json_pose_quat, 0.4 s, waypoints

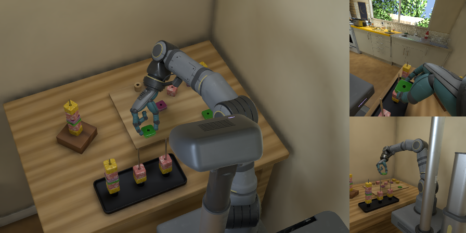R 364 127 212, -57 0 -82, 0 100 0, 19, tips 13 18 105, 13 61 105, 5 37 53. Base. Camera -440 434 1368, 56 -27 -79, -41 -91 2
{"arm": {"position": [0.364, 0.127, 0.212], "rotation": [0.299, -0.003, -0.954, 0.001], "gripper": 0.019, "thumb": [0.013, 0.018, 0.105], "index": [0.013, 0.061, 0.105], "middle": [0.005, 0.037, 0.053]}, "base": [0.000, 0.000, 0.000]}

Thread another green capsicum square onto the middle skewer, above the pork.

{"arm": {"position": [0.329, 0.175, 0.219], "rotation": [0.298, -0.002, -0.954, 0.001], "gripper": 0.004, "thumb": [0.014, 0.026, 0.104], "index": [0.013, 0.054, 0.103], "middle": [0.006, 0.038, 0.053]}}
